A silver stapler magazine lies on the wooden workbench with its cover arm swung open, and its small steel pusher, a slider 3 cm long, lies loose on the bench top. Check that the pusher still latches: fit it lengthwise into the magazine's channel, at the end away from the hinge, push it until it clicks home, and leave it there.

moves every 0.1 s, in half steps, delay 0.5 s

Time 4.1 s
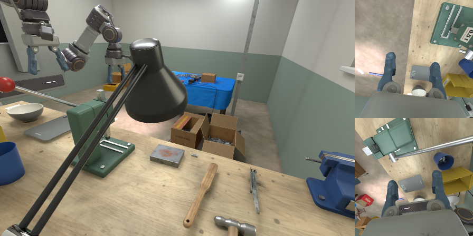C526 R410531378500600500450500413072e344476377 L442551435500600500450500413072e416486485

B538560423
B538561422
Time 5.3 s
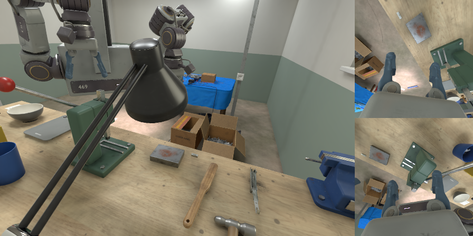C526 R444531366500600500408500460072e390476404 L503550393500600500408500461072e512486448

B510519476
R498500501 B506512485
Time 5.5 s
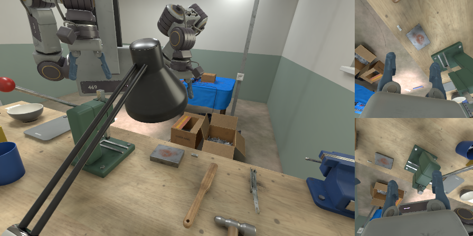C526 R448531363500600500405500469072e398476406 L509550384500600500405500469072e523486438

B503505493
hold
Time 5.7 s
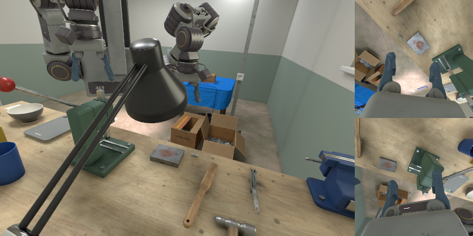C526 R451531359500600500403500476072e404476406 L514550376500600500403500476072e531486429

hold
hold
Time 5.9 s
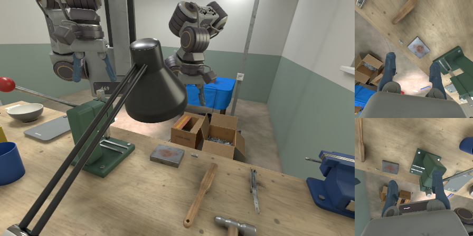C526 R453531357500600500402500481072e408476406 L516550370500600500402500481072e537486423

hold
hold
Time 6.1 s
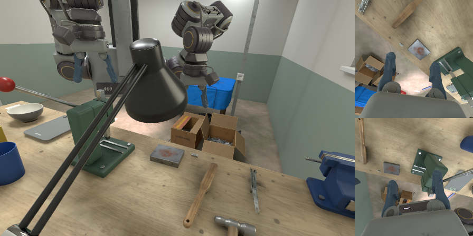C526 R453531356500600500401500484072e410476406 L517550368500600500401500484072e539486420

L506518518504508499468
L516538536512516498500
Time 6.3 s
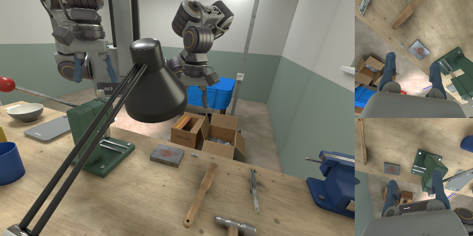C526 R453531356500600500401500484072e410476406 L517551367500600500401500484072e540486419

L527564560519526498500
L534584575523532497500
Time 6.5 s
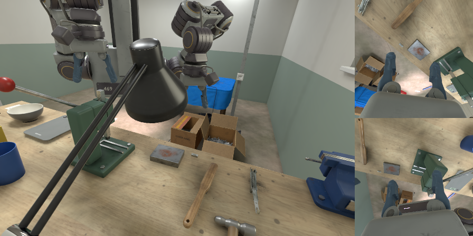C526 R453531356500600500401500484072e410476406 L517551367500600500401500484072e539486420

L536600584526536497500
L535610582528540496500
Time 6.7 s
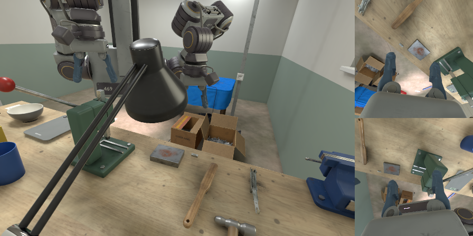C526 R453531356500600500401500484072e410476406 L517551367500600500401500484072e539486420

L531616575529540498500
L529620566530540496500
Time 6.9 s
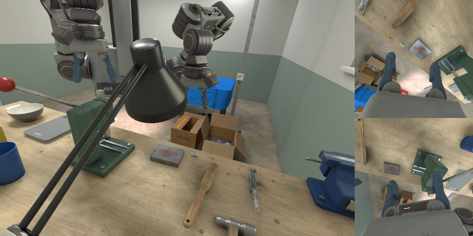C526 R453531356500600500401500484072e410476406 L518553370500600502401501488071e541486420

L524622553528538496500e502554438
L518620539525536496500
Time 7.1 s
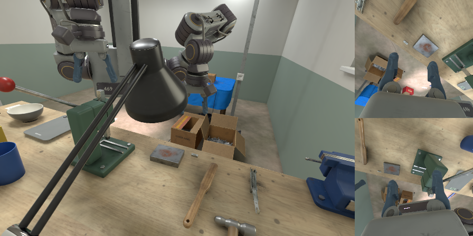C526 R453531356500600500401500484072e410476406 L521559375502600508400502496058e544488421

L512608521519528498500
L506592508514522499500
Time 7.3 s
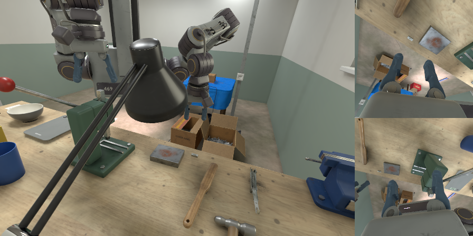C526 R453531356500600500401500484072e410476406 L524568382504599515400503508040e547491420

L503574495
L501558489
